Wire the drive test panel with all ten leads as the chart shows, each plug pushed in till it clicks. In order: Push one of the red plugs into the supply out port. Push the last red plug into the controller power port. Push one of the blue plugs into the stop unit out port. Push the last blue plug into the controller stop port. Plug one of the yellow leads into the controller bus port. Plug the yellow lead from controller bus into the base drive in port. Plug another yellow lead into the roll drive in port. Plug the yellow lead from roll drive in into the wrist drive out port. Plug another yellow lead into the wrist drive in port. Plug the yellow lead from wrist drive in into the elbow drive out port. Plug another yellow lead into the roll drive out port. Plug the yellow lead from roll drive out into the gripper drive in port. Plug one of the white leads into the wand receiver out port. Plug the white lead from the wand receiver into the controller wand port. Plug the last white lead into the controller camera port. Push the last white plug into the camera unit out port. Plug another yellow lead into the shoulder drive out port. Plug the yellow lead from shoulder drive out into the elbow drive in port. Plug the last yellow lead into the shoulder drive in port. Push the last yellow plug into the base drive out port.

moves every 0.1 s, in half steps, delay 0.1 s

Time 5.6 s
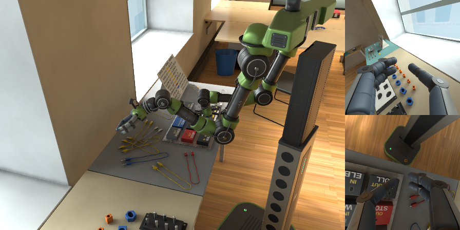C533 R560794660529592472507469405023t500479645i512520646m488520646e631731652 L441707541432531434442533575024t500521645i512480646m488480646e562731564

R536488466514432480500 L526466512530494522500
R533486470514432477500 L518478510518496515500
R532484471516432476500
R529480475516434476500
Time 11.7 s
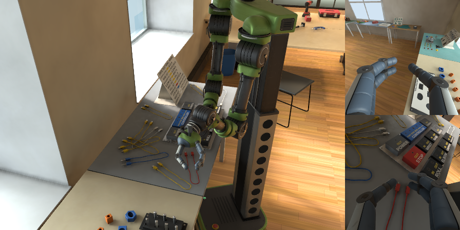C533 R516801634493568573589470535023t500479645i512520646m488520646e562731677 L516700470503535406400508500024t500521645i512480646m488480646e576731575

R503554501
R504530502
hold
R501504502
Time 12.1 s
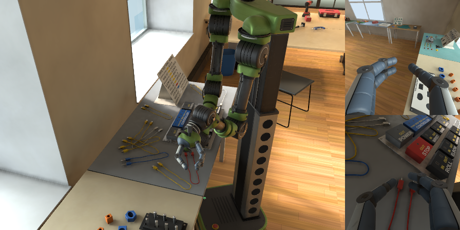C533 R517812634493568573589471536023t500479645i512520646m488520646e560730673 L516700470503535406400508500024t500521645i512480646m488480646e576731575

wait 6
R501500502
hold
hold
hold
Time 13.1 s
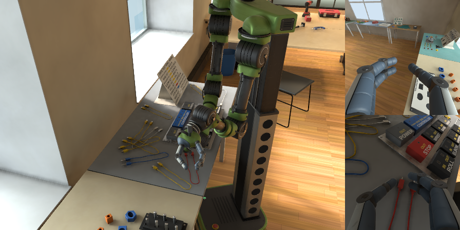C533 R516813634493568573589471536023t500479645i512520646m488520646e560730673 L516700470503535406400508500024t500521645i512480646m488480646e576731575

R504508502500498500500
R506520506503496501500
R509538506504494500500
R510550508505492501500
R509556506
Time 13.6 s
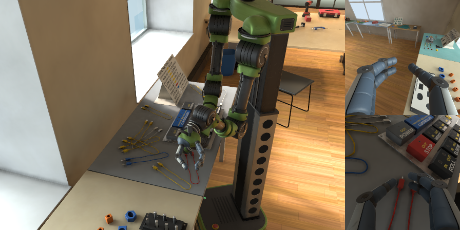C533 R517815634492567573588471537023t500479645i512520646m488520646e560729671 L516700470503535406400508500024t500521645i512480646m488480646e576731575

R506550506
R505540504500498500500t500504499i500497499m500497499
R502528503t500503500i500497500m500497500
R501518502i500498500m500498500
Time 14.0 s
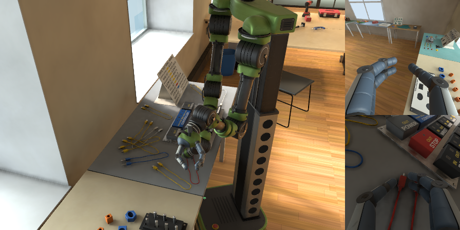C533 R518823635489566575587470539022t500480645i512519646m488519646e558726664 L516700470503535406400508500024t500521645i512480646m488480646e576731575

R502510503t500506498i500495499m500495499
Rt500501500i500499500m500499500
Rt500505499i500495499m500495499
R502502503t500509497i500492498m500492498
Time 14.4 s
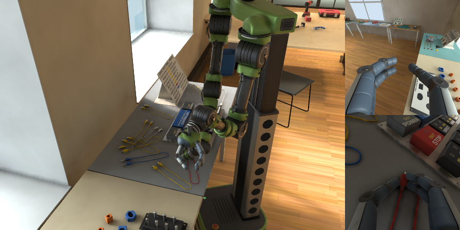C533 R518825635489566574587470539013t500485644i512515646m488516646e558725661 L516700470503535406400508500024t500521645i512480646m488480646e576731575

Rt500511495i500491496m500490496
Rt500509496i500493497
Rt500509497i500495498m500488496
Rt500508498i500497500
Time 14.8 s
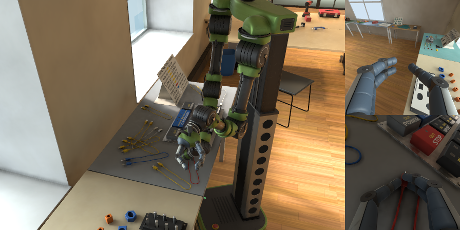C533 R518826634489566574587470539004t500490642i512507643m488515646e557725661 L516700470503535406400508500024t500521645i512480646m488480646e576731575

hold
Rt500508497m500486495
hold
hold
R503492505t500515492i500493497m500480492
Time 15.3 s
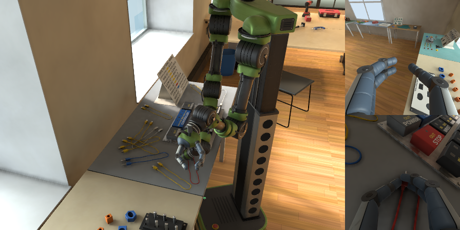C533 R518826634489566574587470539002t500490643i512504643m488515646e557725661 L516700470503535406400508500024t500521645i512480646m488480646e576731575

R502482503t500520489i500490495m500476490
R502460503t500518491i500492496m500477490
R497440499496500500500t500510496i500499500m500480492
R492418495490500499500t500503500i500504502m500484494
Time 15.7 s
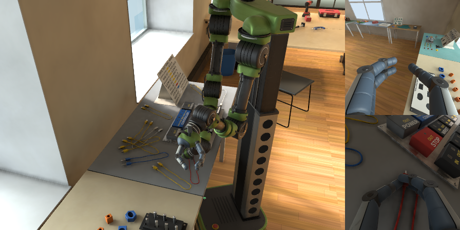C533 R518822634489566574587470539000t500493642i512500641m488517647e558726664 L516700470503535406400508500024t500521645i512480646m488480646e576731575

R485404491480500498500t500506498i500502501m500482493
R475392482469500495500t500510496i500499500m500480492
R468386475461500493500t500514493i500496498m500479491
R460382468454500493500t500516492i500494497m500477490
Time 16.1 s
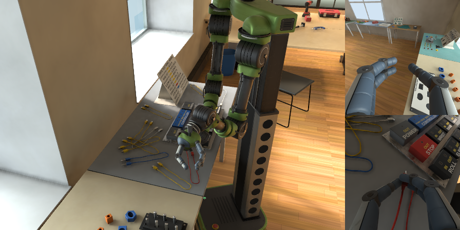C533 R515808632490575566586474543001t500491643i512502642m488516647e562731678 L516700470503535406400508500024t500521645i512480646m488480646e576731575

R457382463449500494500t500518490i500493496m500475488
R454382463446500493500t500519489i500493496m500473487
R453382461444500492500i500493497m500472487
R451382462444500492500
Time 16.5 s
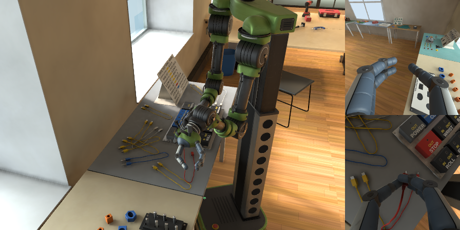C533 R508791625494590543586482549000t500492642i512499641m488516647e564733687 L516700470503535406400508500024t500521645i512480646m488480646e576731575

R452384464445500494500t500513494i500498499m500476489
R452382464446500493500t500507498i500502501m500480492
R453380465451500492500t500504499i500505502m500482493
R451374469459500494500
